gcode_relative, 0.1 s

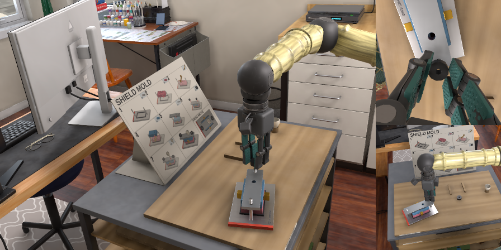R 585 270 123, 0 0 -100, 98 -18 0, 27. Camera 176 1083 698, 55 -70 -46, -81 -57 -9

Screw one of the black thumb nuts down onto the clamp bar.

G91 G1 X0.2 Y-0.1 Z-2.4 A0.0 B0.0 C0.0 S0.2
